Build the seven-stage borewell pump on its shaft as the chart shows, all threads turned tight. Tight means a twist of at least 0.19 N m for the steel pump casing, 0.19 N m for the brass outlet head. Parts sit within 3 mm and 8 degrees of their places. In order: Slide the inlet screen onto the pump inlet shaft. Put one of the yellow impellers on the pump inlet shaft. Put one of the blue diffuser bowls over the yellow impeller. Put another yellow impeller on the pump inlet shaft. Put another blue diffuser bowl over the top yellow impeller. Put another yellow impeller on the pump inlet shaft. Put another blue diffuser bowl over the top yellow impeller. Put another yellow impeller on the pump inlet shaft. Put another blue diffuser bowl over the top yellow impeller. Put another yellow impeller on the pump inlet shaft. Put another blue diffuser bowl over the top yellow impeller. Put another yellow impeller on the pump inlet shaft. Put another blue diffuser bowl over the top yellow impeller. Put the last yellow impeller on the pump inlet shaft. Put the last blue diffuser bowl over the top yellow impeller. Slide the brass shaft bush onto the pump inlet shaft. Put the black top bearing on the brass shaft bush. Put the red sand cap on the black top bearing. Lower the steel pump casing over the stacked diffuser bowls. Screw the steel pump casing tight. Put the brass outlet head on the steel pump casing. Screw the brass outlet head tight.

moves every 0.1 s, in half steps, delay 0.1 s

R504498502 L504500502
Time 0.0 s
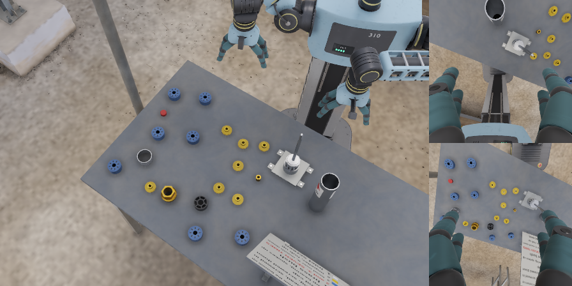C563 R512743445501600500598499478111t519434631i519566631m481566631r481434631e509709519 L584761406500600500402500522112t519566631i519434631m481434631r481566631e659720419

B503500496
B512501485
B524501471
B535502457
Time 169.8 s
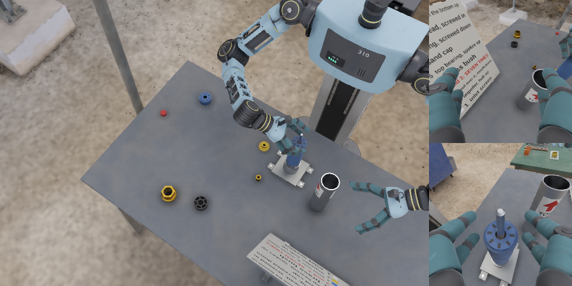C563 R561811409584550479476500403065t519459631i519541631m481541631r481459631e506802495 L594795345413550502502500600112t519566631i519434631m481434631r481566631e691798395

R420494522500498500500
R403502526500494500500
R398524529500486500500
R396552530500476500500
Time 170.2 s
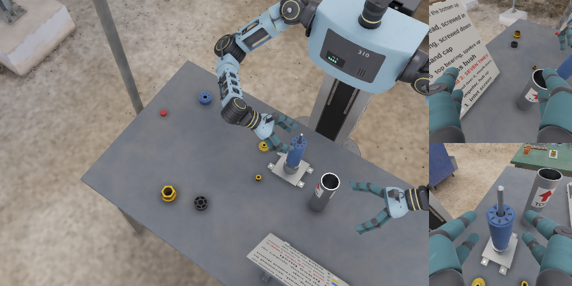C563 R549811412584550480477500403065t519459631i519541631m481541631r481459631e503799498 L594795345413550502502500600112t519566631i519434631m481434631r481566631e691798395

R411578535500470500500
R435598543500466500500
R466610555501466502500
R494616565501468502500
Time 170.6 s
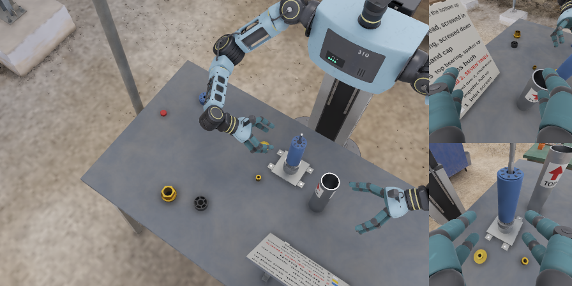C563 R533822418587549493492499400066t519459631i519541631m481541631r481459631e503799497 L594795345413550502502500600112t519566631i519434631m481434631r481566631e691798395

R515612569501472502500
R524606565501476502500
R525592551501482502500
R523578533501488502500
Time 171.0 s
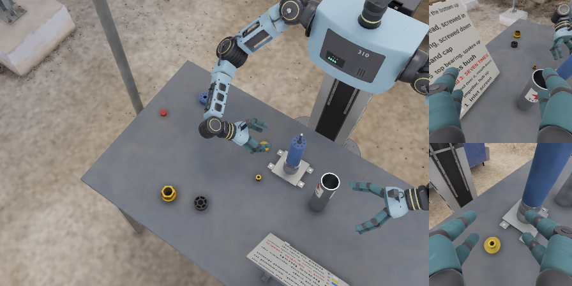C563 R534842429587549508509499400066t519459631i519541631m481541631r481459631e506803498 L594794345413550502502500600112t519566631i519434631m481434631r481566631e691798395

R518554517
R510528508
R505510504
hold
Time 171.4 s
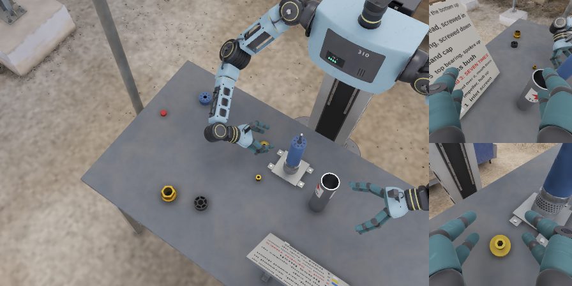C563 R537852433586549513514500401066t519459631i519541631m481541631r481459631e509806498 L594795345413550502502500600112t519566631i519434631m481434631r481566631e691798395

hold
hold
R499514503t500512500i500488500m500488500r500512500
R499528503
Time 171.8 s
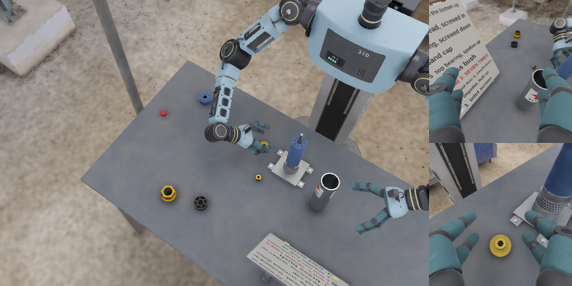C563 R537853433586550513514500401065t519459631i519541631m481541631r481459631e509806498 L594795345413550502502500600112t519566631i519434631m481434631r481566631e691798395

R499536503498500501500t500512500i500488500m500488500r500512500
R501534502t500512500i500488500m500488500r500512500
R501530502t500512500i500488500m500488500r500512500
R501524502t500513500i500488500m500488500r500512500
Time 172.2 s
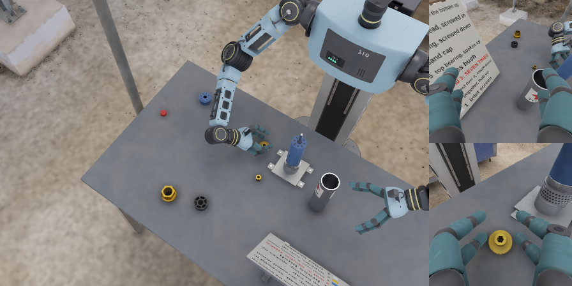C563 R537858433586550512514500401040t519473631i519529631m481529631r481471631e510807497 L594795345413550502502500600112t519566631i519434631m481434631r481566631e691798395

R501514502t500506500i500489500m500493500r500507500
Rt500505500i500495500m500495500r500506500
Rt500502500i500499500m500499500r500502500
R501500502t500504499i500498499m500496499r500504499
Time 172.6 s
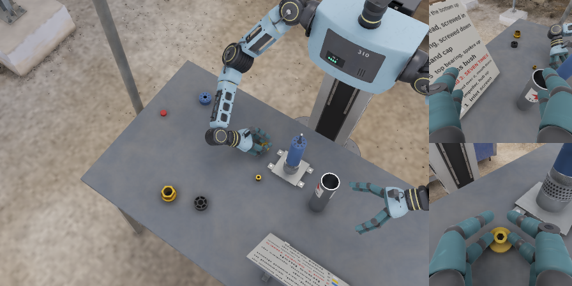C563 R537861433586550512514500401016t519484631i519516631m481518631r481482631e511807496 L594795345413550502502500600112t519566631i519434631m481434631r481566631e691798395

R499502503
R499504503t500499500i500498500m500496500r500503500
Rt500498500r500503500
Rm500496500
R501496502r500504499
R501484502m500495499r500504499
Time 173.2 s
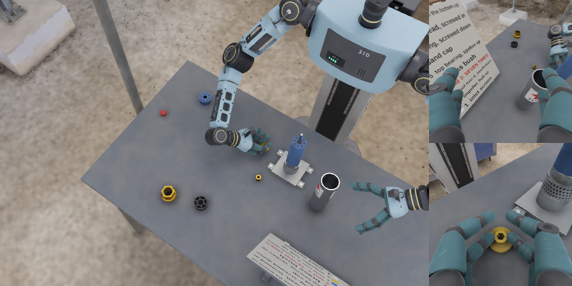C563 R537861433586550512514499401013t519485631i519515631m481517632r481483632e511807495 L595795345413550502502500600112t519566631i519434631m481434631r481566631e691798395

R501466502r500505499e486488509
R501448502
R503428498500506500500m500495498
R507410493500512500500m500494498r500506498
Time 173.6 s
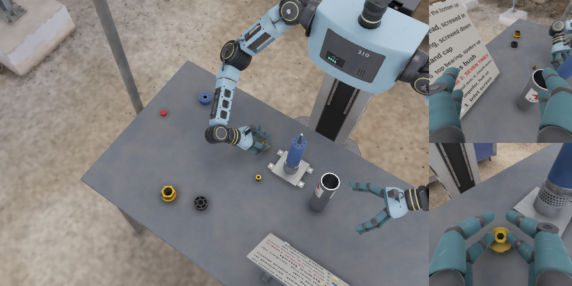C563 R537855433585550512514500401013t519485631i519515631m481516632r481484632e509806497 L594795345413550502502500600112t519566631i519434631m481434631r481566631e691798395

R510392486500522500500
R513382483501526497500m500494498
R516374480501530497500
R516372480501532497500m500493498r500507498
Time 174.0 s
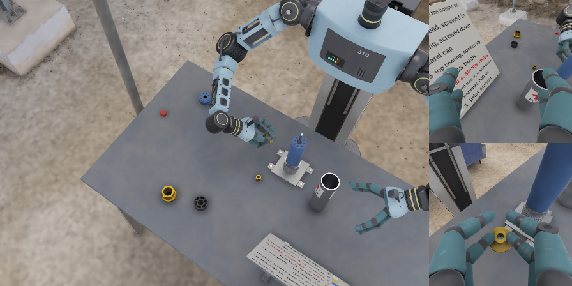C563 R539837430586551501502500400013t519485631i519515631m481516632r481484632e506803504 L594795345413550502502500600112t519566631i519434631m481434631r481566631e691798395

R517372478499534498500
R518372477499536498500m500493497e478468526
R521372473498538497500e478466521
R522374472498540497500m500492497r500508497
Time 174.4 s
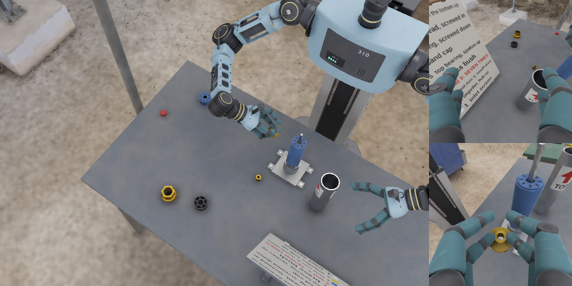C563 R541818426585551486484500401013t519485631i519515631m481516632r481484632e502798510 L594795345413550502502500600112t519566631i519434631m481434631r481566631e691798395

R522376472498542497500
R521382473501542497500
R518400477501536497500m500492497
R514424481499528498500r500509497
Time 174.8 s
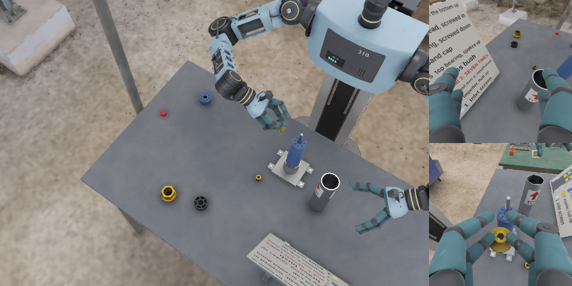C563 R545795420578551464458500409013t519485631i519515631m481516631r481484632e498792512 L594795345413550502502500600112t519566631i519434631m481434631r481566631e691798395

R509454487
Rm500491497
R502494499499502498500
R501498502
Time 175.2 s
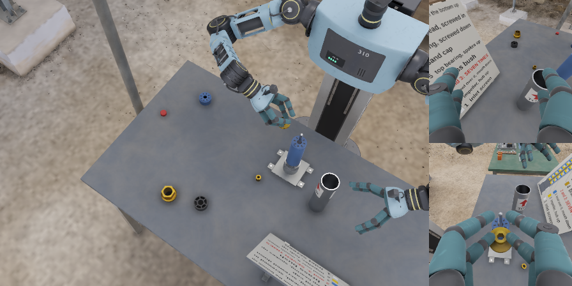C563 R546787417575551457450500413013t519485631i519515631m481516631r481484632e497789511 L594795345413550502502500600112t519566631i519434631m481434631r481566631e691798395

Rr500510496
R504500502m500490496
R517500494
R534500483500502500500r500510496
R548500475
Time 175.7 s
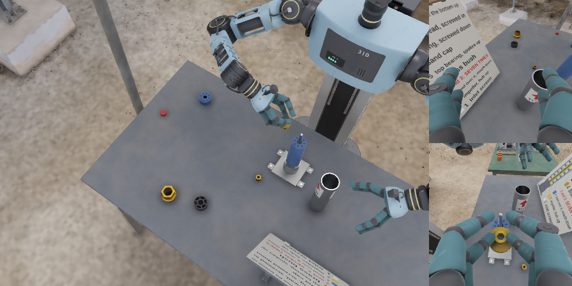C563 R547787417575550457450500413013t519485631i519515631m481516631r481485631e497789511 L594795345413550502502500600112t519566631i519434631m481434631r481566631e691798395

R555500470499502498500m500489496
R556502472499502498500r500511496
R552504474
R539510483
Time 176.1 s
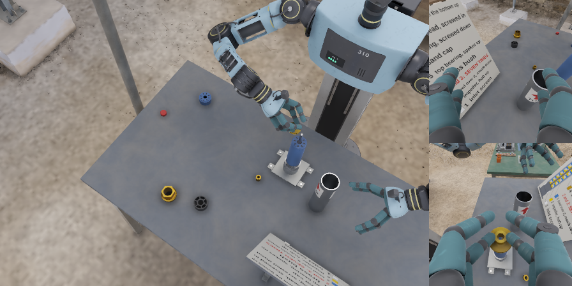C563 R556787412574550456449500414013t519485631i519515631m481516631r481485631e498792504 L594795345414550502502500600112t519566631i519434631m481434631r481566631e691798395

R522518491
R511524498m500488496
R504528502
R500528504
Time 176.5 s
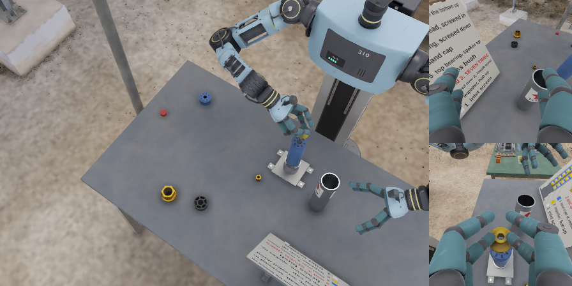C563 R561790409574550455449500414013t519485631i519515631m481516631r481485631e499794501 L594795345413550502502500600112t519566631i519434631m481434631r481566631e691798395

R499530503r500512496
R499530503m500487496
R501530502
R499528503
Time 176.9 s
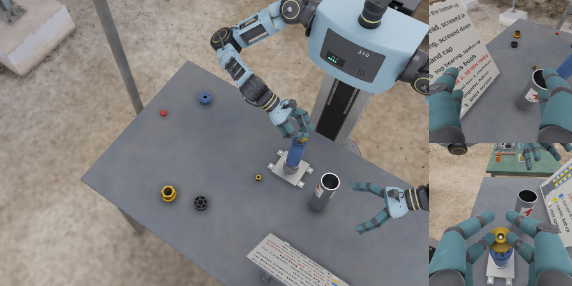C563 R561795409574550455449500414013t519485631i519515631m481516631r481485631e500795502 L594795345413550502502500600112t519566631i519434631m481434631r481566631e691798395

R501528502
R501528502m500487495r500513496
R501526502
R499524503
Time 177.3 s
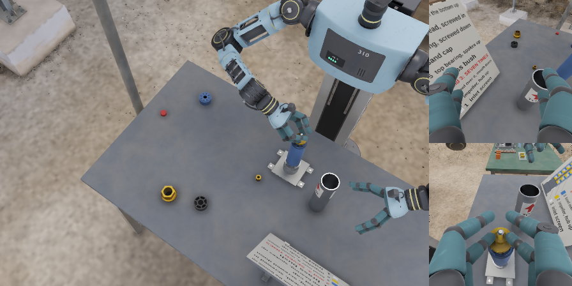C563 R561800409574550455449500414013t519485631i519515631m481515632r481484631e501797504 L594795345413550502502500600112t519566631i519434631m481434631r481566631e691798395

R501522502r500513495
R501514502
Rm500486494
Rr500514494
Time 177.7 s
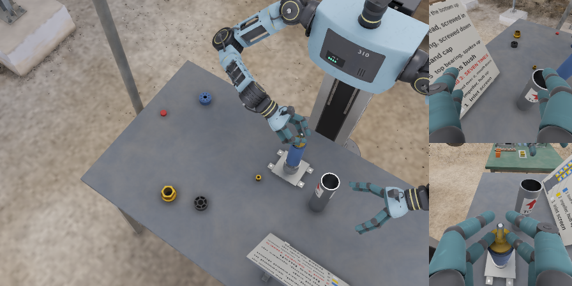C563 R561804409574550455449500414013t519485631i519515631m481515632r481484632e502798505 L594795345413550502502500600112t519566631i519434631m481434631r481566631e691798395

hold
hold
Rt500488500i500512500m500499496r500501496
Rt500476500i500524500m500514498r500486498
Rt500466500i500535500m500531499r500469499
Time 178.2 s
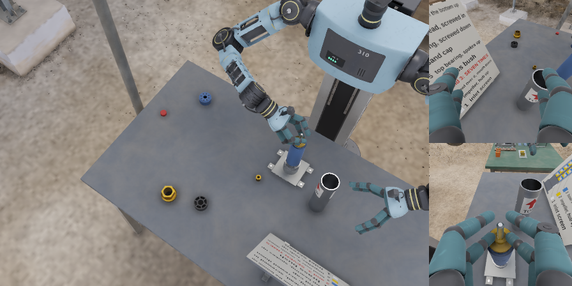C563 R561805409574550455449500414016t519483631i519516631m481516631r481484631e502798505 L594795345413550502502500600112t519566631i519434631m481434631r481566631e691798395

Rt500468500i500534500m500543500r500458500
Rm500533501r500468501
Rm500519500
hold
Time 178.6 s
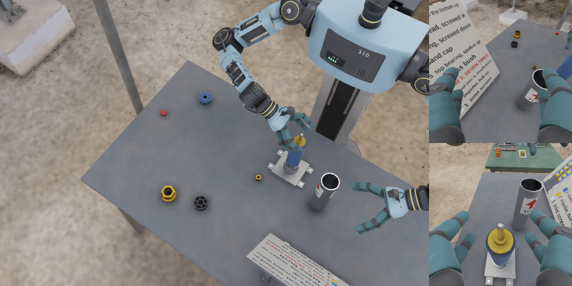C563 R561805409574550455449500414089t519447631i519552632m481551631r481450631e502798505 L594795345413550502502500600112t519566631i519434631m481434631r481566631e691798395

Rr500498500
R498498504
R493498507
R477496517
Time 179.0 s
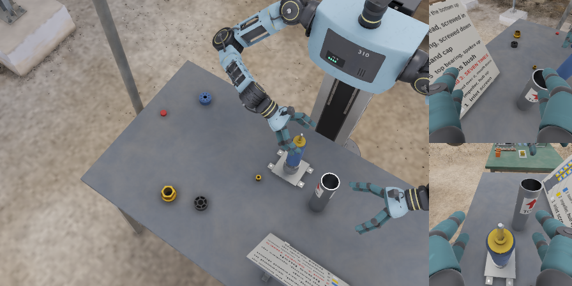C563 R561804409574550455449500414096t519444631i519556631m481557631r481443631e502798505 L594795345413550502502500600112t519566631i519434631m481434631r481566631e691798395

R455492530
R431490544
R414492552500502500500
R401502553500506500500
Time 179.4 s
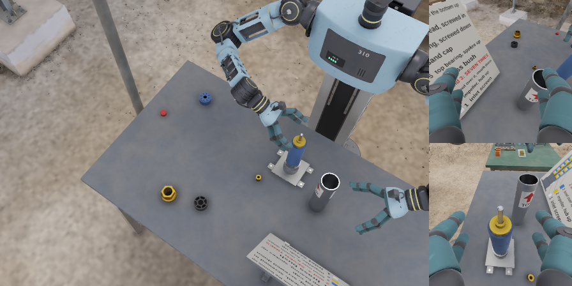C563 R552803414574550455448500414097t519443631i519557631m481557631r481443631e501796511 L594795345413550502502500600112t519566631i519434631m481434631r481566631e691798395

R393518551500508500500
R384530549500512500500
R382536549500512500500
R381538547500514500500e499460555
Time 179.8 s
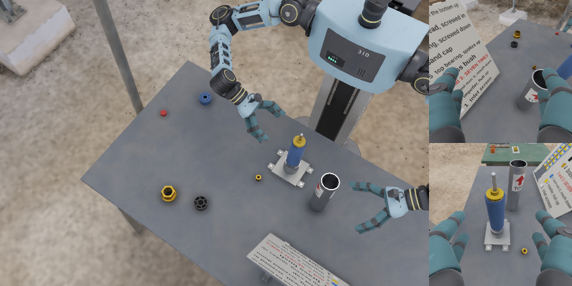C563 R534806422572549451444500417097t519443631i519557631m481557631r481443631e500790524 L594795345413550502502500600112t519566631i519434631m481434631r481566631e691798395

R381540547501514502500
R382542549501516502500
R385544554501516502500
R390546562500516500500
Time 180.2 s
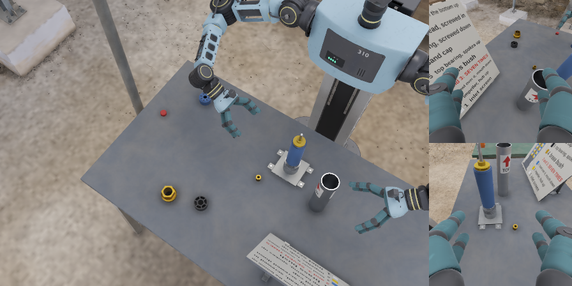C563 R513813430567550445437500423097t519443631i519557631m481557631r481443631e500783533 L594795345413550502502500600112t519566631i519434631m481434631r481566631e690799394

R399548573500516500500
R411552584501516502500
R422556594501514502500
R436558604501514502500e509452537
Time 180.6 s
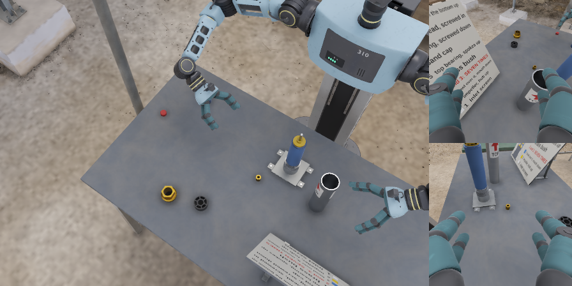C563 R496822443562549439430500429097t519443631i519557631m481557631r481443631e501778539 L594794345413550502502500600112t519566631i519434631m481434631r481566631e690799394

R451560609501514502500e521478541
R460560613501514502500e536510546
R465560617500514500500e545532545
R465560621502514499500e543532539
